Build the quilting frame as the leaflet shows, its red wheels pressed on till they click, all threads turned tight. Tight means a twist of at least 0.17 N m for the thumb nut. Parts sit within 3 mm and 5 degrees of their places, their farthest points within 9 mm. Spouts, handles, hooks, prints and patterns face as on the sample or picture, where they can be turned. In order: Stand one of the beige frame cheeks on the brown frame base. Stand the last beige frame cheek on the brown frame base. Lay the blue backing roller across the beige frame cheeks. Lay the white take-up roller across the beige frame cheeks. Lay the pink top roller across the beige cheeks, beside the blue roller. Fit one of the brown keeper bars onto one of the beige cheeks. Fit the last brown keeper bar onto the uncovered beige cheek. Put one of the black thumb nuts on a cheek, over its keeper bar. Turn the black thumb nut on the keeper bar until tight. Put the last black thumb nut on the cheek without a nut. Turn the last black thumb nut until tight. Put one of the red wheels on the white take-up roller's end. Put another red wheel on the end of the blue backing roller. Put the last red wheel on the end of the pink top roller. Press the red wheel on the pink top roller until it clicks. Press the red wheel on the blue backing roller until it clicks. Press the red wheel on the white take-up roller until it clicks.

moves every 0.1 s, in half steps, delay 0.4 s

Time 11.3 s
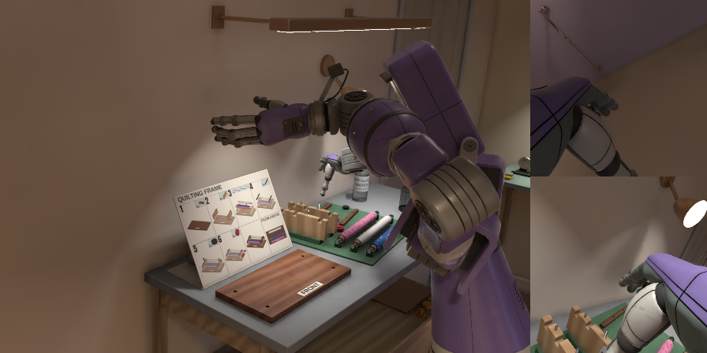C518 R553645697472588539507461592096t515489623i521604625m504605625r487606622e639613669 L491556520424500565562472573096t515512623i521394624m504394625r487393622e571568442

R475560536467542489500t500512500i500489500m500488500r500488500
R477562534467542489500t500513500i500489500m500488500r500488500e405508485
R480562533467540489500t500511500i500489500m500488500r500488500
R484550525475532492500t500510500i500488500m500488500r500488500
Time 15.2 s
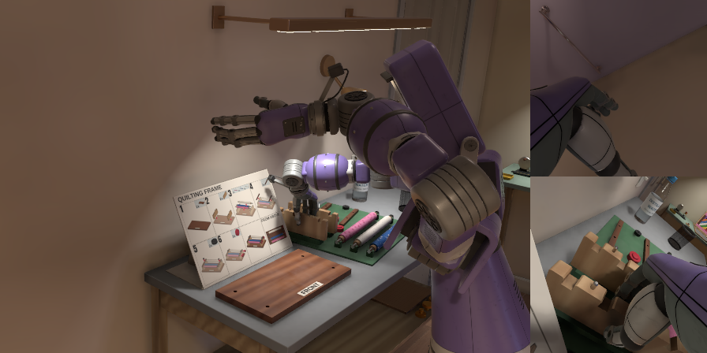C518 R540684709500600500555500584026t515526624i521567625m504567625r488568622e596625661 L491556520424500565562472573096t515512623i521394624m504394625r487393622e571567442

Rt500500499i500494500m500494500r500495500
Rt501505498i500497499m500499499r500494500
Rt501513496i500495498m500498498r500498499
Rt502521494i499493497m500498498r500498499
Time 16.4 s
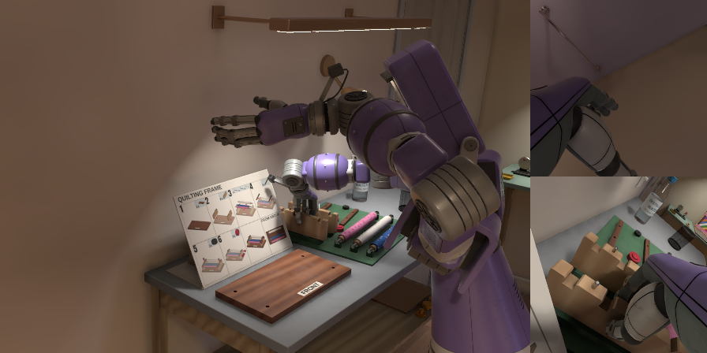C518 R539683709500600500555500584012t515532624i520559625m504560625r487559623e596623662 L491556520424501565562472573096t515512623i521394624m504394625r487393622e571567442

R500418500
R498414500
R500416500
R500420500t499518494
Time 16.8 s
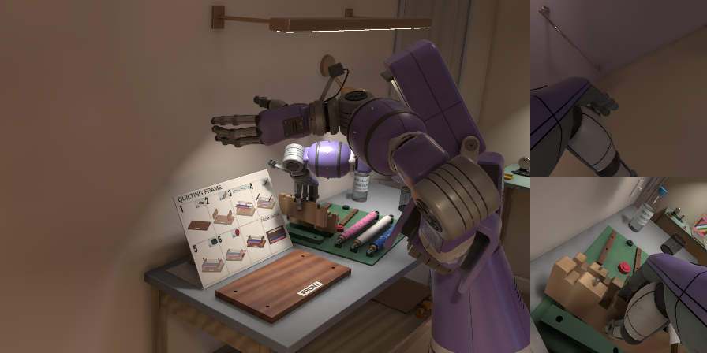C518 R540668709500600500555500584012t516532625i520560625m504559625r487557622e598616663 L491556520424501565562472573096t515512623i521394624m504394625r487393622e571567442

R500452498
hold
R500498500
hold
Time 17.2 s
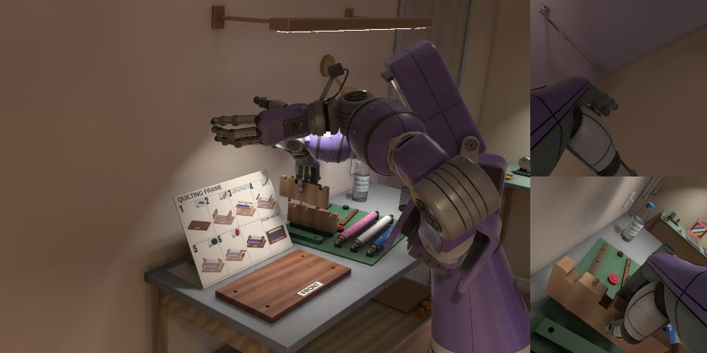C518 R540651709500600500555500584012t516533625i520560626m504559625r487558622e597609663 L491556520424500565562472573096t515512623i521394624m504394625r487393622e571567442

R500494500500498500500
R500474498500486500500e514482505
R498448494500470500500t498518494i500489496
R495424484498454500500
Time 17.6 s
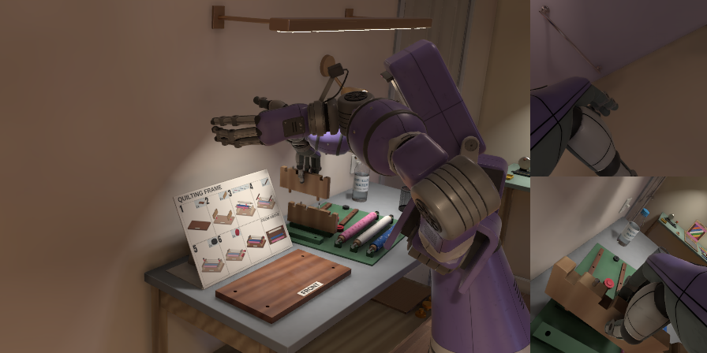C518 R539647709500600500555500584012t516533625i520560626m504559625r487558622e597608663 L491556520424501565562472573096t515512623i521394624m504394625r487393622e571567442

R490414471498446500500
R481422452500444500500
R475434434500442500500
R470458420498442500500e524482504
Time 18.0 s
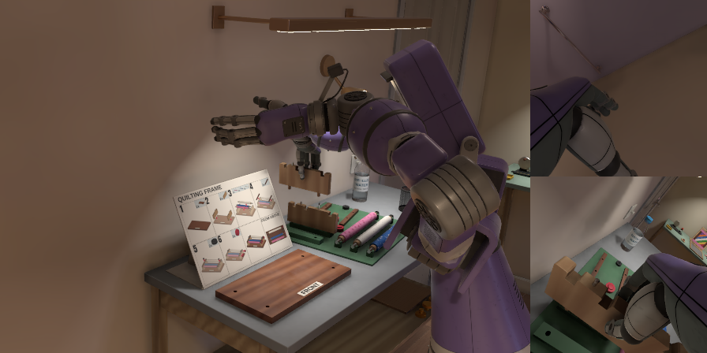C518 R539640708500600500542500591012t515533625i520560625m504559625r487558622e601604664 L491556520424500565562472573096t515512623i521394624m504394625r487393622e571567442

R469476411498442500500
R467496409498442500500
R467510409498442500500
R465518407498442502500
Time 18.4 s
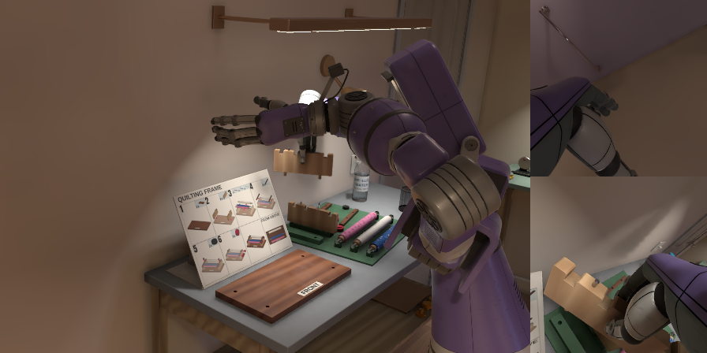C518 R535625697500600500503500600012t515533625i521560625m504559625r487558622e607600665 L491556520424501565562472573096t515512623i521394624m504394625r487393622e571567442

R467524409498442502500
R467530409498442500500e502512502
R468534413498442500500e498512502
R468536413498442500500e494514500
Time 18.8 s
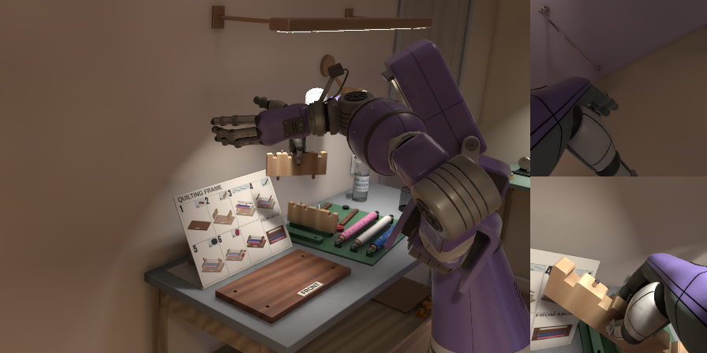C518 R528625678501600500463501593012t515532625i521560625m504559625r487558622e609601666 L491556520424501565562472573096t515512623i521394624m504394625r487393622e571567442

R468542413498442500500t497518494m501496499r501497499e490520499
R466540415498442502500e486518497
R468548417498442500500
R470546418498442500500
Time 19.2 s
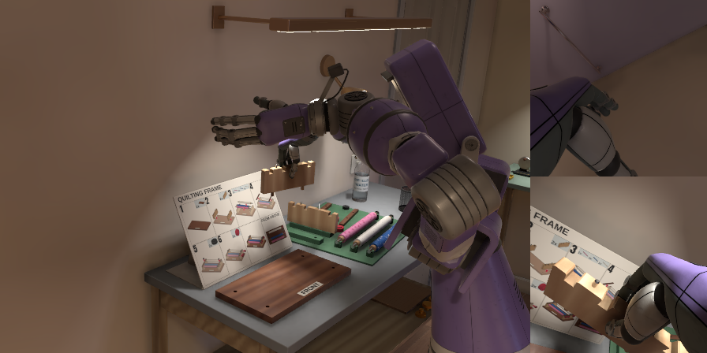C518 R521633658501600500425501566012t515532625i521560625m504559625r487558622e608604666 L491556520424501565562472573096t515512623i521394624m504394625r487393622e571567442

R470548418498442500500
R470550418498442502500
R470550422498442502500
R470554420498440500500e461524483
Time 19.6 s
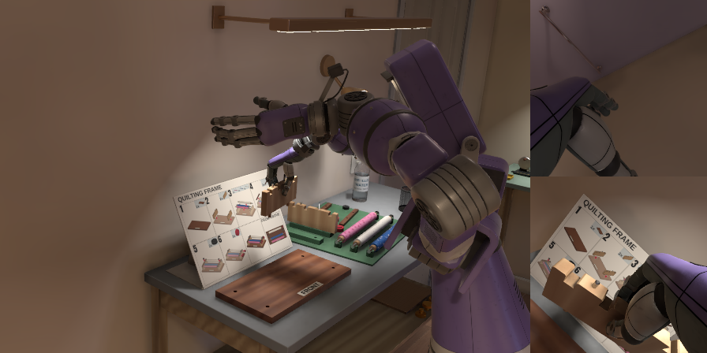C518 R515640643501600500406501535012t514532625i521560625m504560626r488559622e604608666 L491556520424501565562472573096t515512623i521394624m504394625r487393622e571567442

R470554422500442500500
R472554424500444500500
R472558424498442500500
R471558426498442502500
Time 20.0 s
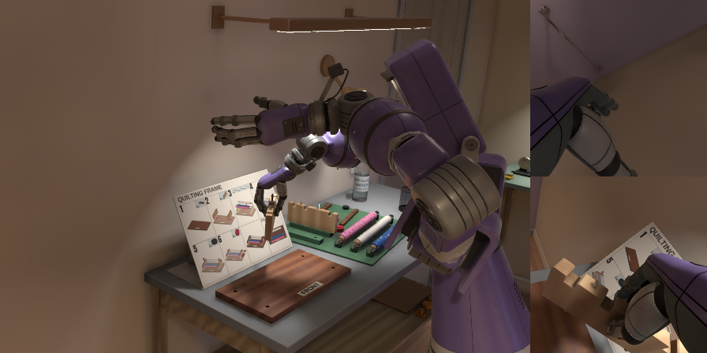C518 R509651626501600499400501494012t514532625i521560625m504560626r488559622e597614663 L491556520424501565562472573096t515512623i521394624m504394625r487393622e571567442

R473560426500440502500t499518494i500490497
R475560428500442500500
R475560432500444500500
R482552450500456502500
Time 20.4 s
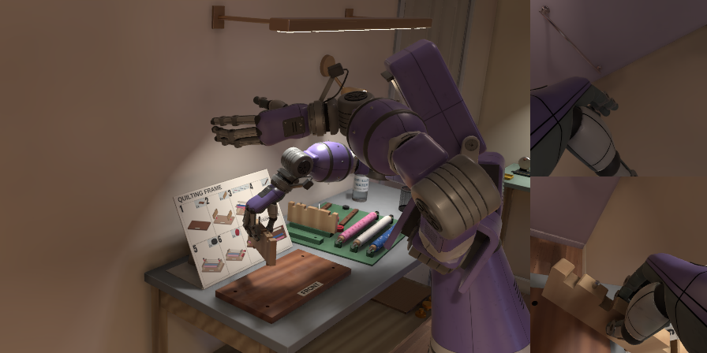C518 R503662610502600499411501454012t514532625i521560625m504560626r488559622e587621657 L491556520424501565562472573096t515512623i521394624m504394625r487393622e571567442

R488538469500470502500
R495518488500484502500
hold
hold
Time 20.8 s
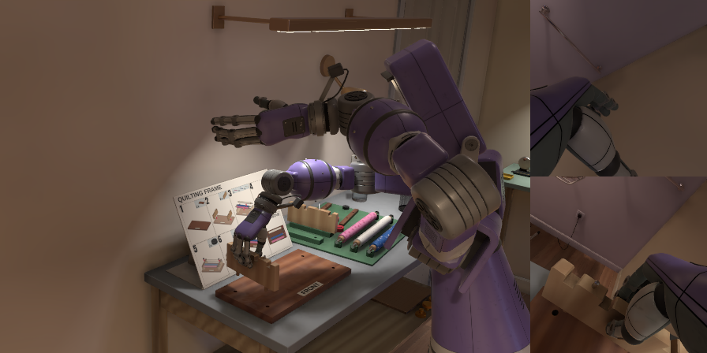C518 R498675596502600500436501423012t514532625i521560626m504560626r488559622e576629647 L491556520424501565562472573096t515512623i521394624m504394625r487393622e571567442

R500498500
R502500500
R506504502500504500500e505494510
R512506507502508500500
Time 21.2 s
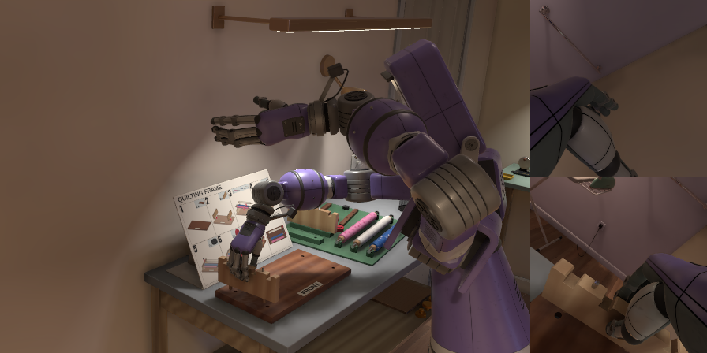C518 R497679593501600500444500417012t514532625i521560626m504560626r488559622e575630644 L491556520424501565562472573096t515512623i521394624m504394625r487393622e571567442

R514506507502510500500t500518494
R512504505500508502500
R508506503500504500500
R504506500
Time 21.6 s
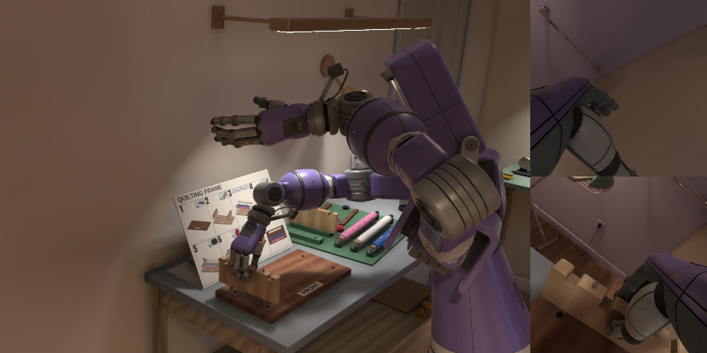C518 R498680594501600500442501419012t514532625i521560626m504560626r488559622e576630646 L491556520424501565562472573096t515512623i521394624m504394625r487393622e571567442

R500506500
R500506500
R500508500
R500510500
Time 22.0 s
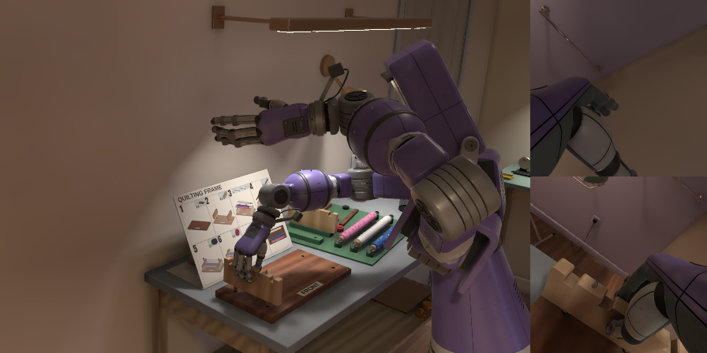C518 R500681594501600501439501421012t514532625i521560626m504560626r488559622e578630648 L491556520424500565562472573096t515512623i521394624m504394625r487393622e571567442

R500512500
R502514500
R502512500
hold
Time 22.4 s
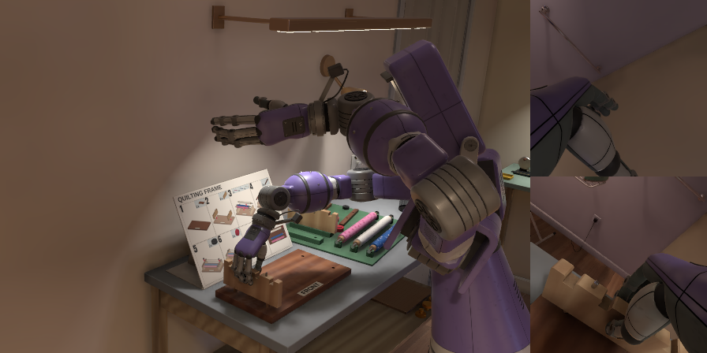C518 R500682594501600500439501421012t514532625i521560626m504560626r488559622e578631648 L491556520424500565562472573096t515512623i521394624m504394625r487393622e571567442

hold
R500498500500500500500
hold
Rt501518494
hold
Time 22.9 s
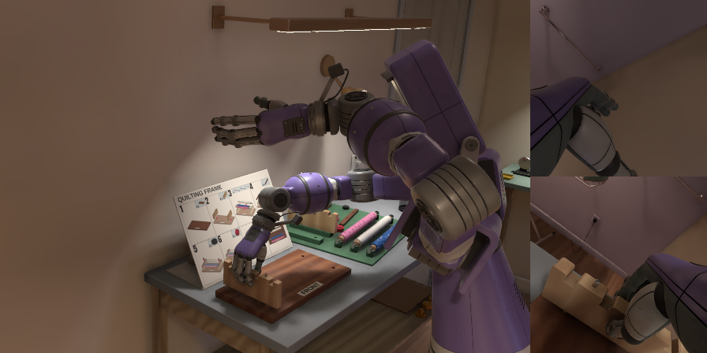C518 R500683594500600500439501421012t514532625i521560626m505560626r488559622e578631647 L491556520424501565562472573096t515512623i521394624m504394625r487393622e571567442

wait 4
Rt501513496i499493497m500497498r500497499
R500500500t500504499i500498499m500499499r500499500
Rt500499500i500501500m500501500r500501500
Rt500499500i500501500m500501500r500502500
Rt500498500i500502500m500502500r500502500
Rt500498500i500502500m500503500r500503500
Rt500498500i500502500
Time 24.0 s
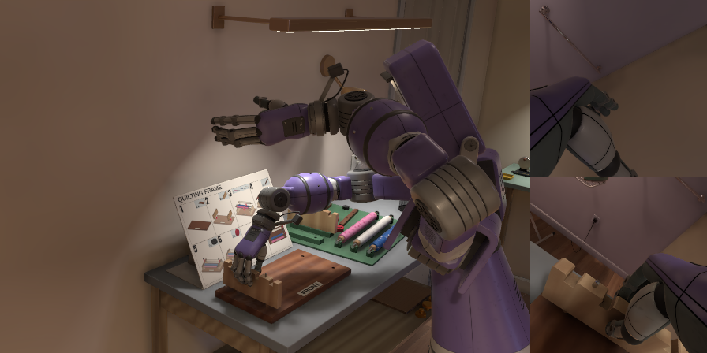C518 R500683594500600500439500421016t514530625i521561626m504561626r487560622e578631648 L491556520424500565562472573096t515512623i521394624m504394625r487393622e571567442

Rt500499500i500502500m500502500r500503500
R500496500t501499500i500503500m500502500r500504499
R500476500t501498500i500504500m500504500r500505499
R500456500
R498446500
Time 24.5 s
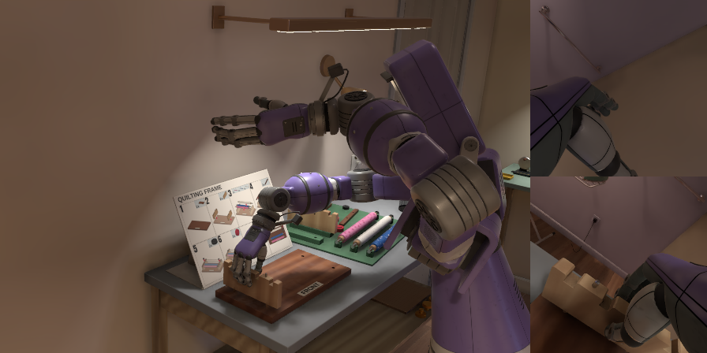C518 R500683594500600500439501421021t514528625i521564626m504564626r487564622e578631648 L491556520424501565562472573096t515512623i521394624m504394625r487393622e571567442

R494452496500502498500
R481470483500504500500
R474488476500506500500
R481500481
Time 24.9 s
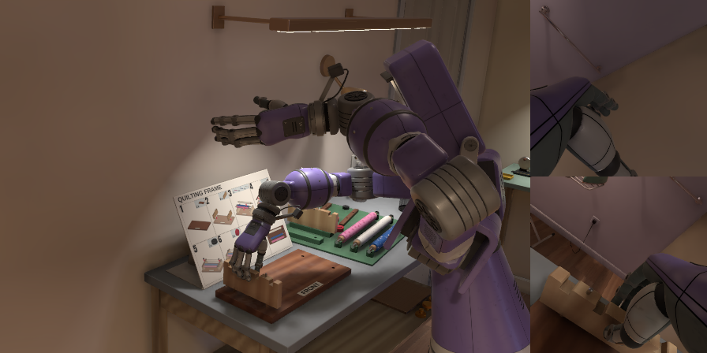C518 R500675594500600500439501421026t515527625i521567626m504568626r487568621e578628648 L491556520424500565562472573096t515512623i521394624m504394625r487393622e571567442

R492500493
hold
hold
R500506500500502502500
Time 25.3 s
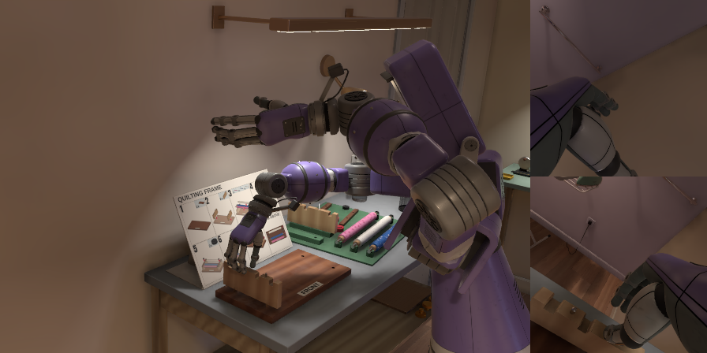C518 R496672591501600500436501423026t515526625i521568626m504568626r487568621e574626645 L491556520424501565562472573096t515512623i521394624m504394625r487393622e571567442

R500510500
R502516502
R502518502
R502522502
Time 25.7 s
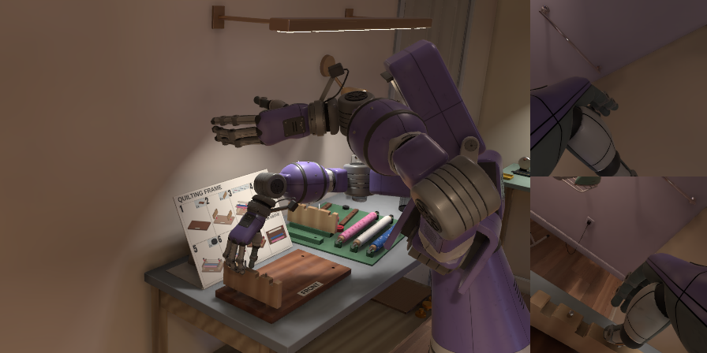C518 R495672591500600500436500423026t515526625i521568626m504568626r487568621e574626645 L491556520424500565562472573096t515512623i521394624m504394625r487393622e571567442

R502530502
R502530502498500500500t500498500
R504536502
R504536504t500494501
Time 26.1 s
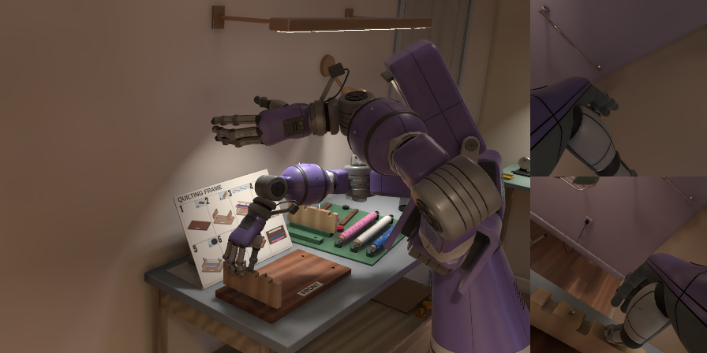C518 R496674591500600500436500423025t515528624i521568626m504568626r487568621e574628645 L491556520424500565562472573096t515512623i521394624m504394625r487393622e571567442

R502538504t500492502
Rt499491503
hold
Rt499492503
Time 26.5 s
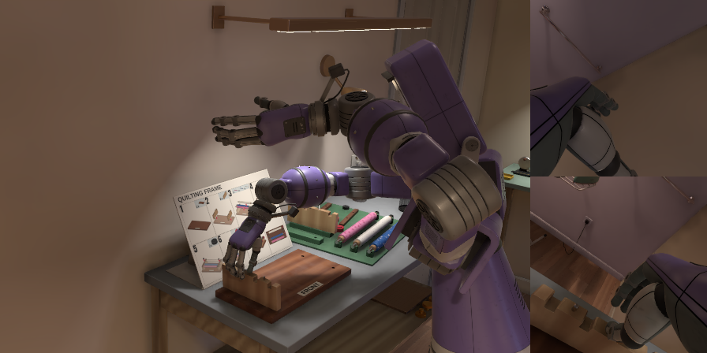C518 R496675591499600500436499423021t515531623i521568626m504568626r487568621e575629645 L491556520424501565562472573096t515512623i521394624m504394625r487393622e571567442

R504530502t499492502
hold
R504534504
R504538504e506512504
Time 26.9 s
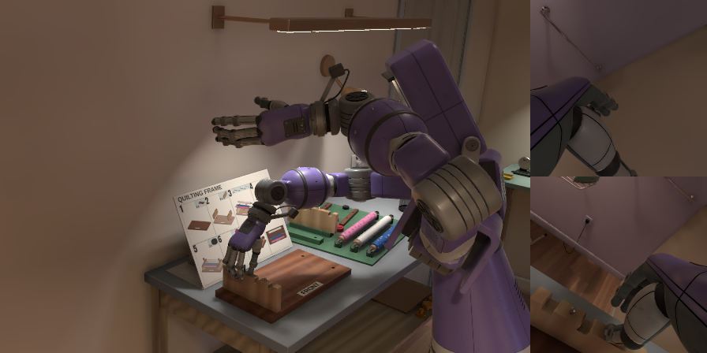C518 R495676591499600500436500424025t515528624i521568626m504568626r487568621e575629645 L491556519424501565562472573096t515512623i521394624m504394625r487393622e571567442

R504542504
hold
Rt500496501
hold
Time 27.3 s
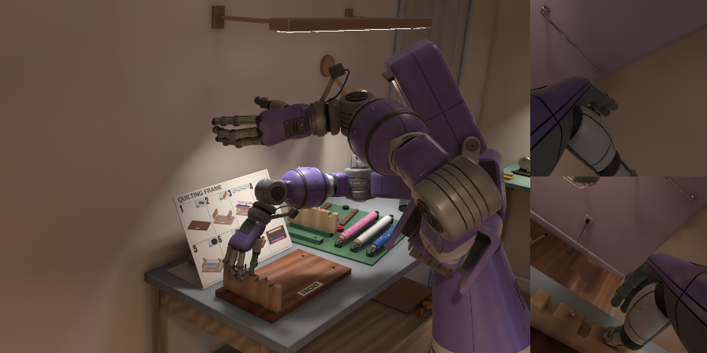C518 R496676591499600500436500424028t515525624i521568626m504568626r487568621e574628645 L491556519424500565562472573096t515512623i521394624m504394625r487393622e571567442

R504542504t500497501
hold
R504532504
R502512504t501498502
R500488504
R500464502
R500456500t501500500
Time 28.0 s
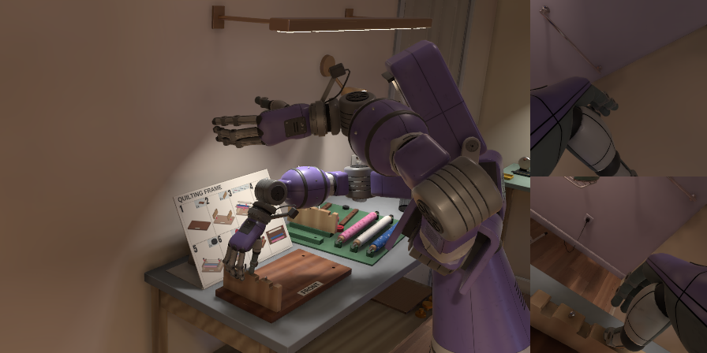C518 R496676591500600501436501424028t514525624i521568626m504568626r487568621e574628645 L491556519424500565562472573096t515512623i521394624m504394625r487393622e571568442

R500472498t500503499
hold
Rt500502499
R500504500
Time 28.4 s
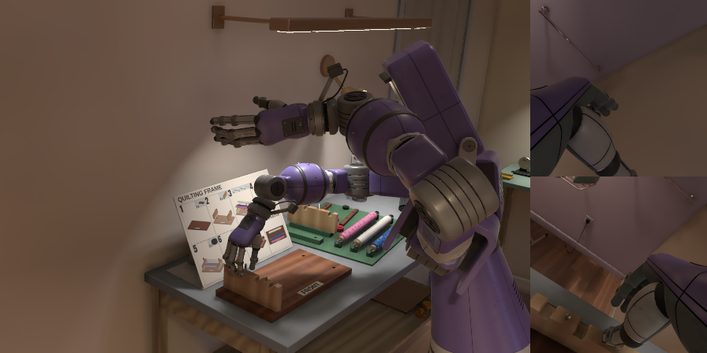C518 R495670592500600500436500423030t515523626i521568626m504568626r487568621e574626646 L491555520424500565562472573096t515512623i521394624m504394625r487393622e571568442

R504492506500506500500
R507474515500514500500
R515464537500528500500
R525468562500542500500e551470546
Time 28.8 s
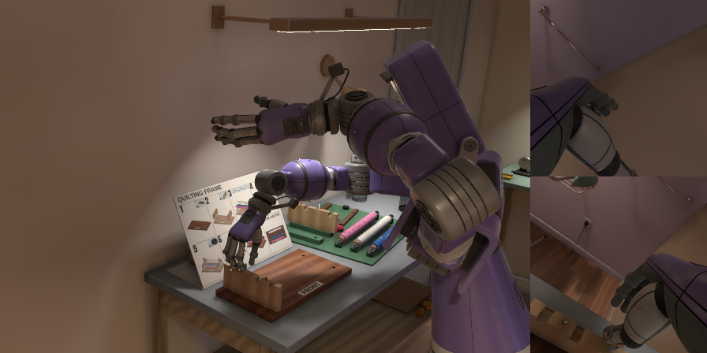C518 R495670591499600500436499423027t515526625i521568626m504568626r487568621e574625646 L491556520424500565562472573096t515512623i521394624m504394625r487393622e571568442

R534476583500554500500
R537482589500556498500
R539488591498558498500
R537488589500558500500
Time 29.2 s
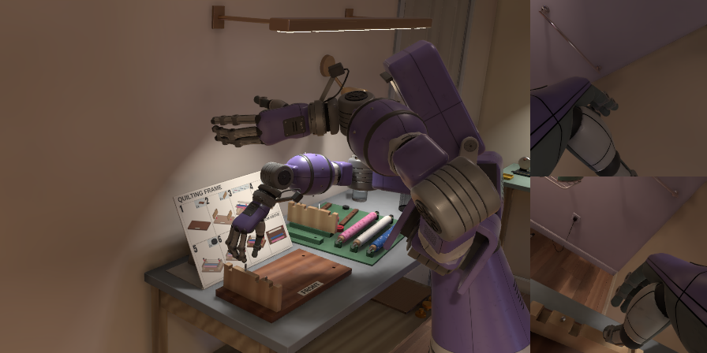C518 R498664598499600500423499437026t515526625i521568626m504568626r487568621e580621652 L491556519424500565562472573096t515512623i521394624m504394625r487393622e571568442

R535490589500556500500
R537492591500558498500
R537494589500556498500e553488522
R537496591500558498500e551486520
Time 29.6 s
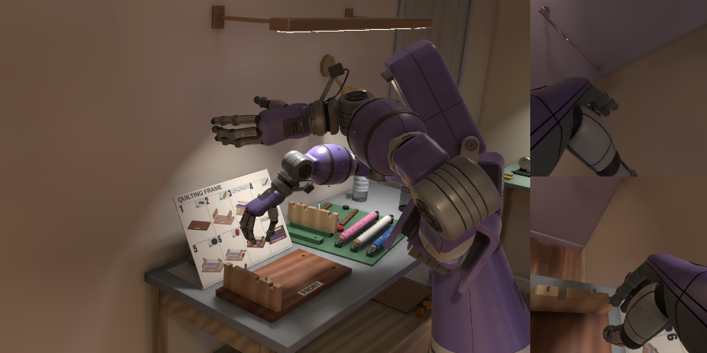C518 R506660617499600500404499472026t515526625i521568626m504568626r487568621e594618661 L491556520424500565562472573096t515512623i521394624m504394625r487393622e571567442

R537496589500558500500
R537496589500556500500
R537496589500556500500
R537500589500556498500
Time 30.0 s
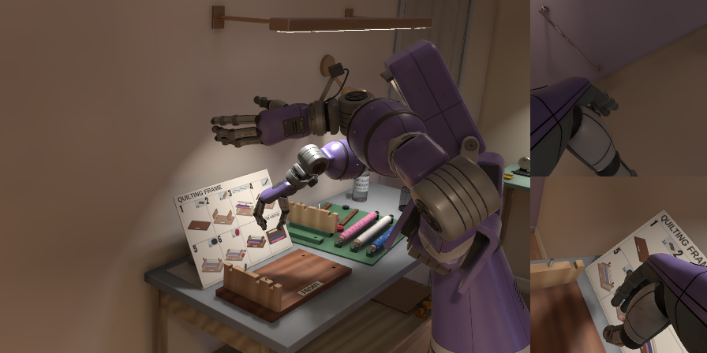C518 R514658636500600500401500513026t515526625i521568626m504568626r487568621e606616666 L491556520424500565562472573096t515512623i521394624m504394625r487393622e571568442

R537500591500558498500
R535500589500556498500
R537502591502558498500e518492503
R537502591502558498500
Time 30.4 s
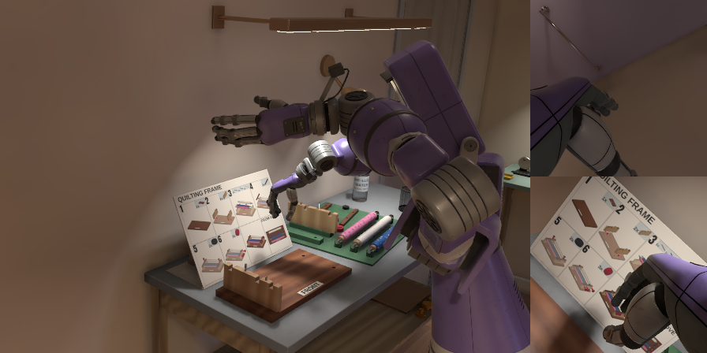C518 R522658654499600500414500551026t515526625i521568626m504568626r487568621e614615668 L491556520424500565562472573096t515512623i521394624m504394625r487393622e571568442

R537502591502558500500
R535504589500556500500
R537506591500556500500
R537508591500558500500
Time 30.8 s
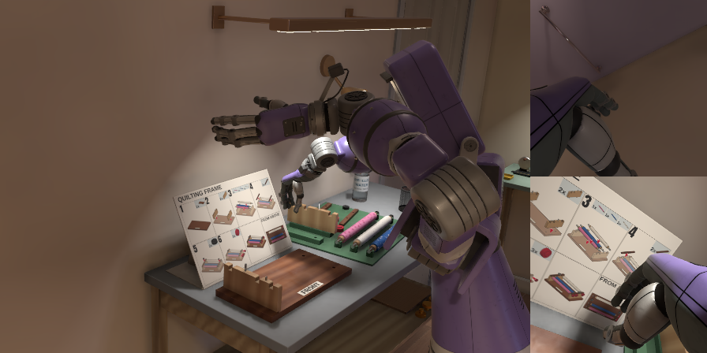C518 R529658673500600500442500581026t515526625i521568626m504568626r487568621e618614669 L491556520424500565562472573096t515512623i521394624m504394625r487393622e571568442

R535510589502556498500e488498497
R535512589502558498500e482498497
R535512589502556500500e476500496
R537520589500558500500e470506494
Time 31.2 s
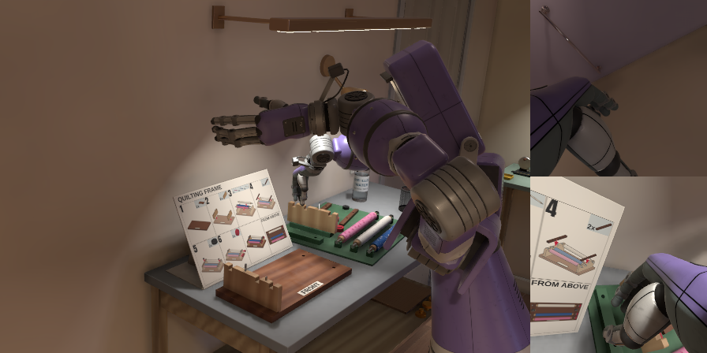C518 R537659691500600499478501598026t515526625i521568626m504568626r487568621e619615669 L491556520424500565562472573096t515512623i521394624m504394625r487393622e571568442

R536522587500556500500e463506491
R534534583500556498500
R527540566502550498500
R517540543502538500500
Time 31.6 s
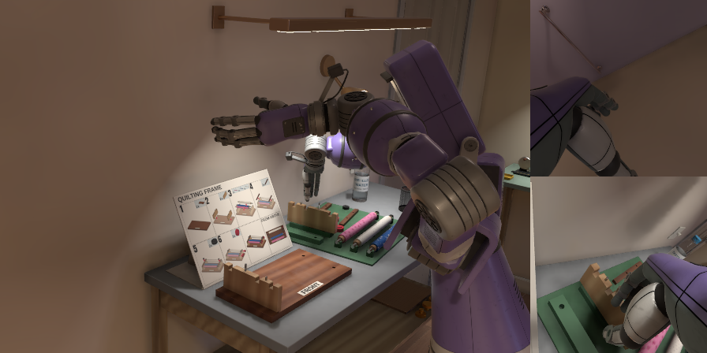C518 R545661710500600500519500598026t515526625i521568626m504568626r487568621e614615668 L491556520424500565562472573096t515512623i521394624m504394625r487393622e571567442

R507528519502520500500
R504514504502508500500
R500504500
hold
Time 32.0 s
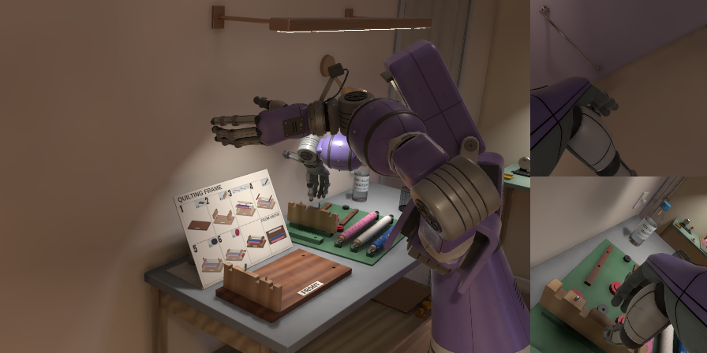C518 R550668723500600499552501586026t515526625i521568626m504568626r487568621e604618665 L491556520424501565562472573096t515512623i521394624m504394625r487393622e571567442

hold
R496520502
R494542502
R496554502
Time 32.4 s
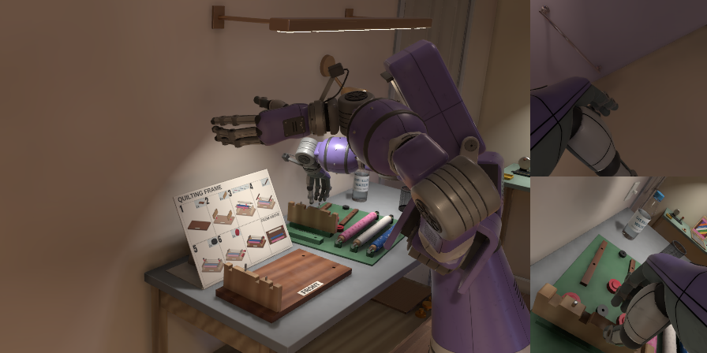C518 R551670724500600500555500584026t515526625i521568626m504568626r487568621e603619665 L491556520424500565562472573096t515512623i521394624m504394625r487393622e571567442

R498552502
R500546500
R500538500
R500522500
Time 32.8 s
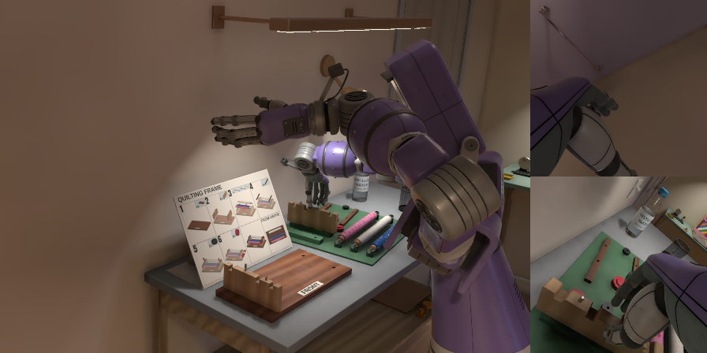C518 R550677724500600500555500584026t515526625i521568626m504568626r487568621e601622664 L491556520424501565562472573096t515512623i521394624m504394625r487393622e571567442

hold
R500500500
Rt500503500i500496500m500496500r500498500
Rt500506500i500494500m500494500r500496500
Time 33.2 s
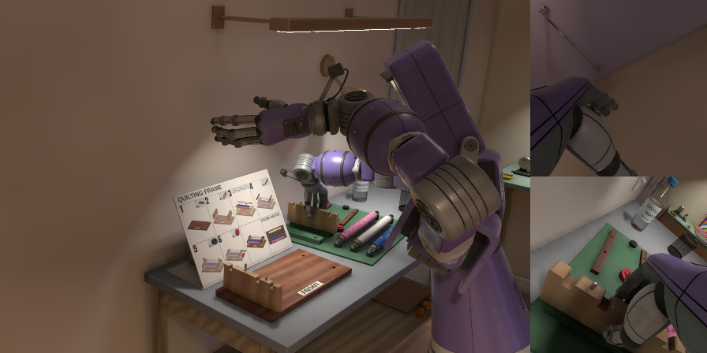C518 R550685724500600500555500584026t515526625i521568626m504568626r487568621e599625663 L491556520424501565562472573096t515512623i521394624m504394625r487393622e571567442

Ri500494500m500494500r500496500
Rt500505500i500494500m500494500r500496500
Rt499505500i500494500m500494500r500496500
Rt500504499i500497499m500498499r500493500
Rt501511497i499495498m500498498r500492500
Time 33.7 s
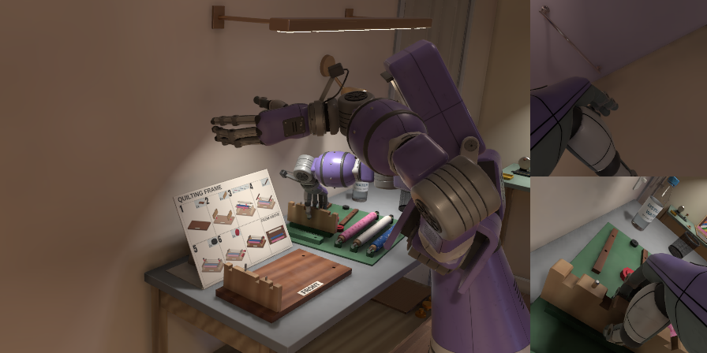C518 R550685724500600500555500584018t515530625i521563626m504563626r487566621e599625663 L491556520424500565562472573096t515512623i521394624m504394625r487393622e571567442

Rt501517494i499492497m500496497r500495500
R500498500t502519493i499491497r501497499
R500490500t502519493i500490496m500494498r501496498
R500478500500500500500
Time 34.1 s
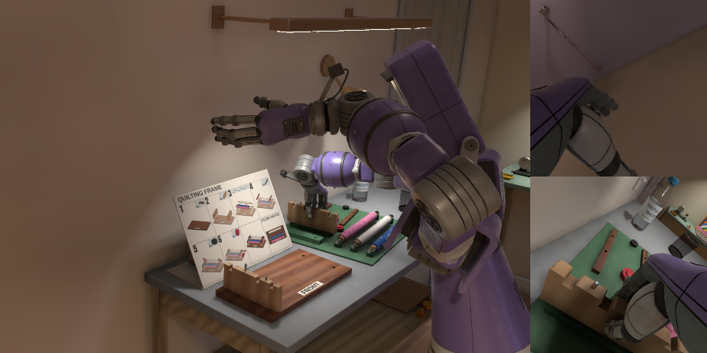C518 R550685725500600500555500584014t515531625i521560626m504560626r487560622e599625663 L491556520424501565562472573096t515512623i521394624m504394625r487393622e571567442

R500464500t501518494
R500458500i499490497
R500468500
R500486500
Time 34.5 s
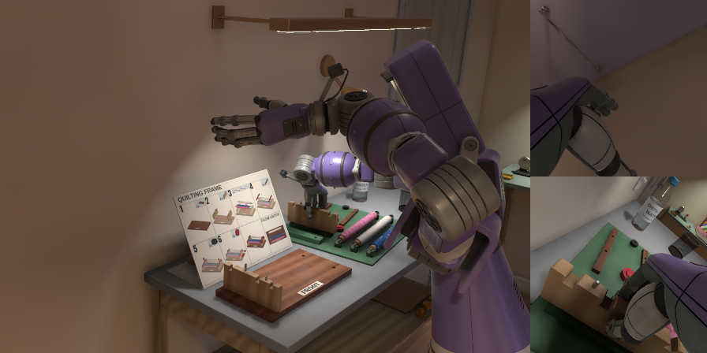C518 R550684725500600500554500584012t516532624i521560625m504560625r487560622e600625663 L491556520424501565562472573096t515512623i521394624m504394625r487393622e571567442

hold
hold
hold
hold
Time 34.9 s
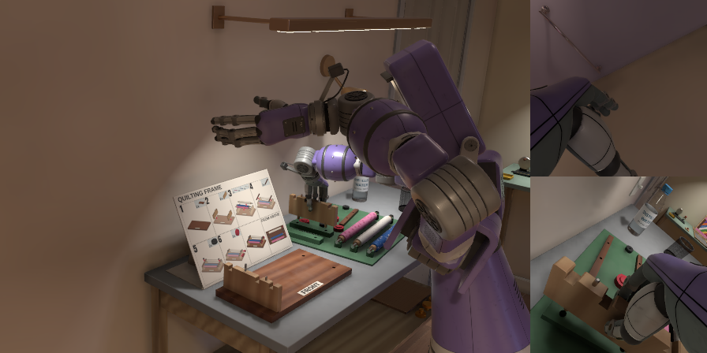C518 R550677725500600500554500584012t516532624i521560626m504559625r488558622e601622664 L491556520424500565562472573096t515512623i521394624m504394625r487393622e571567442

R498500498
hold
hold
R500498498
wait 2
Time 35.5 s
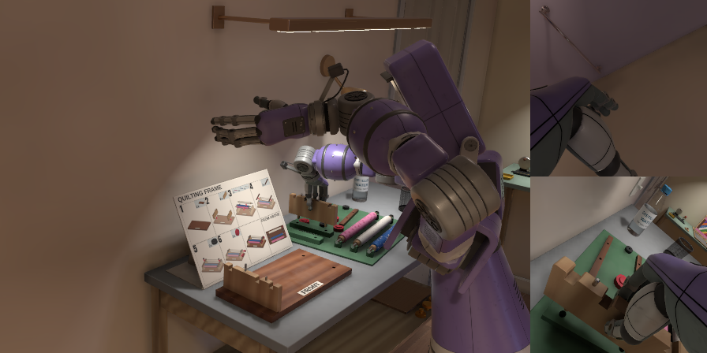C518 R550677724500600500554500584012t516532624i521560626m504559625r488558622e601622664 L491556520424501565562472573096t515512623i521394624m504394625r487393622e571567442

R500486500490488497500
R500472498482476495500e506476506
R499462490474464494500t499519493m500496498r500498499e512470507
R498460480470456494500
R498462472468454494500
R497470464468452494500
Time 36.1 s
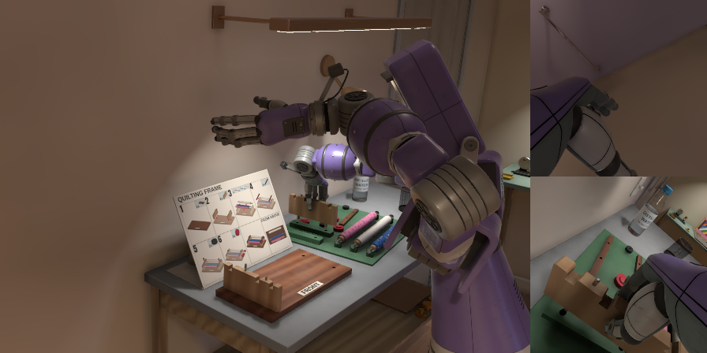C518 R550676724501600496550503587012t516532624i521560626m504559625r488558621e601620664 L491556520424501565562472573096t515512623i521394624m504394625r487393622e571568442

R497476460470450496500
R497478456470448498500t499518494i500488496
R497482454472448500500
R496486452474448500500
